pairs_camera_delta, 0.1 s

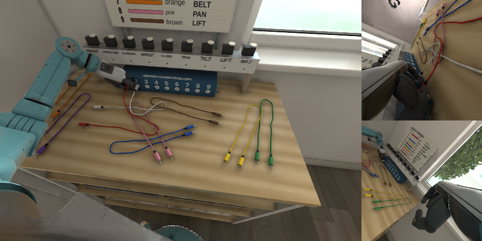R 403 32 224, -11 35 93, -24 -92 31, 10, tips 18 29 107, 18 64 108, 6 43 74. L -224 -139 641, 18 29 94, -97 -8 21, 3, tips 21 -34 107, 19 -59 108, 7 -45 63. Base. Camera 451, 0 -61 -79

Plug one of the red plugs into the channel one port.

R: position x=+0 y=+0 z=+0 thumb thumb_x=+0 thumb_y=+0 thumb_z=+0 index index_x=+0 index_y=+0 index_z=+0 middle middle_x=+0 middle_y=+1 middle_z=+0 | L: position x=-5 y=+2 z=-24 rotation rx=-0.5 ry=-3.4 rz=-3.7 grip=+6 thumb thumb_x=-1 thumb_y=+6 thumb_z=+1 index index_x=-1 index_y=-6 index_z=+0 middle middle_x=+0 middle_y=+1 middle_z=+4 | base forward=+0 left=+0 turn_left=+0.0
